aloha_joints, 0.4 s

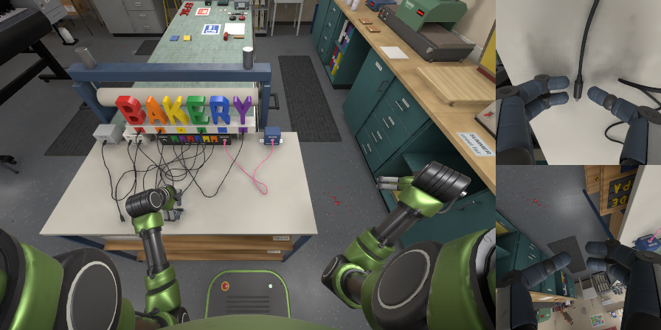R joints 43 7 134 -11 -104 -120, 423 -486 175, 49 11 -86, 11 98 19, 18, tips 0 -18 130, 12 17 130, -12 17 130. L joints 19 -16 128 18 -77 159, 401 288 11, -1 -6 -100, 100 -7 0, 22, tips 0 20 129, 12 -19 131, -12 -19 131. Torso joints 585. Base. Head 0 55. Camera 104 -1 760, 57 0 -82, 0 -100 0
[0.336, -0.273, 2.241, 0.315, -1.339, 2.782, 0.18, 0.000, 0.020, 0.129, 0.012, -0.019, 0.131, -0.012, -0.019, 0.131, 0.746, 0.118, 2.345, -0.193, -1.810, -2.093, 0.14, 0.000, -0.018, 0.130, 0.012, 0.017, 0.130, -0.012, 0.017, 0.130, 0.585, 0.000, 0.000, 0.000, -0.001, 0.960]

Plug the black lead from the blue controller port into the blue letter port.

[0.338, -0.289, 2.204, 0.323, -1.287, 2.760, 0.15, 0.000, 0.019, 0.129, 0.012, -0.018, 0.131, -0.012, -0.018, 0.131, 0.745, 0.118, 2.345, -0.194, -1.810, -2.093, 0.14, 0.000, -0.018, 0.129, 0.012, 0.018, 0.130, -0.012, 0.018, 0.130, 0.585, 0.000, 0.000, 0.000, -0.001, 0.960]
